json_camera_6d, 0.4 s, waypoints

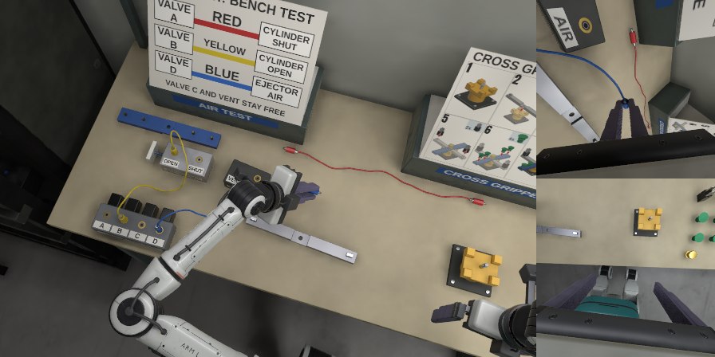R 388 290 860, -1 34 94, 92 37 -13, 128. L 108 32 1131, 59 -4 81, 35 -89 -29, 15. Base. Camera 2024, 1 -34 -94
{"right": {"position": [0.388, 0.290, 0.860], "rotation": [0.389, -0.865, 0.315, 0.921, 0.368, -0.126], "gripper": 0.128}, "left": {"position": [0.108, 0.032, 1.131], "rotation": [-0.728, -0.455, 0.512, 0.348, -0.890, -0.295], "gripper": 0.015}, "base": [0.000, 0.000, 0.000]}

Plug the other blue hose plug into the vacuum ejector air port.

{"right": {"position": [0.388, 0.290, 0.860], "rotation": [0.389, -0.866, 0.315, 0.921, 0.368, -0.127], "gripper": 0.128}, "left": {"position": [0.056, 0.013, 1.112], "rotation": [-0.472, -0.872, 0.129, 0.725, -0.467, -0.506], "gripper": 0.000}, "base": [0.000, 0.000, 0.000]}
